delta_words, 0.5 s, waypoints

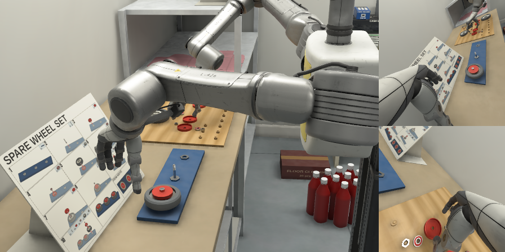R -42 647 1543, 0 100 0, -98 0 -17, 40, tips 13 12 129, 16 90 131, 7 47 80, -11 44 71. L -149 477 831, 0 100 0, 55 0 -83, 104, tips 9 10 133, 25 -112 135, 6 -113 135, -11 -113 131. Base. Camera 708, -1 41 91, 100 4 0

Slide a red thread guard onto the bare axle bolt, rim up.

R down 44 near 1 tipaway 0 open 1t500500500m499500500r500500499 L right 0 tipaway 0 B500500500
